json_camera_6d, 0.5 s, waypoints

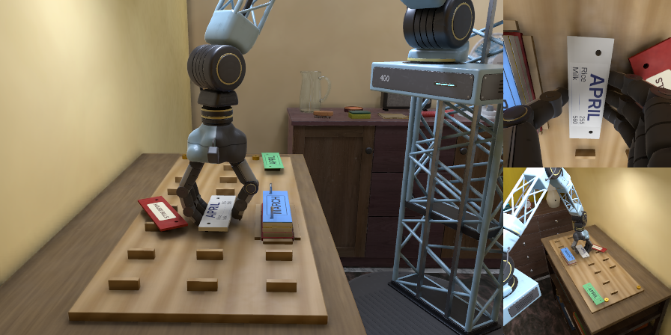R -66 83 857, -1 96 29, -100 -2 5, 50, tips 0 -38 176, 30 36 178, 0 36 178, -30 36 178. Base. Camera 367, 0 -96 -28
{"arm": {"position": [-0.066, 0.083, 0.857], "rotation": [-0.056, 0.293, -0.954, -0.998, -0.023, 0.051], "gripper": 0.050, "thumb": [0.000, -0.038, 0.176], "index": [0.030, 0.036, 0.178], "middle": [0.000, 0.036, 0.178], "ring": [-0.030, 0.036, 0.178]}, "base": [0.000, 0.000, 0.000]}

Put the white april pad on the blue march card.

{"arm": {"position": [-0.066, 0.065, 0.852], "rotation": [-0.055, 0.292, -0.955, -0.998, -0.027, 0.050], "gripper": 0.035, "thumb": [0.000, -0.031, 0.174], "index": [0.030, 0.031, 0.177], "middle": [0.000, 0.031, 0.177], "ring": [-0.030, 0.031, 0.177]}, "base": [0.000, 0.000, 0.000]}
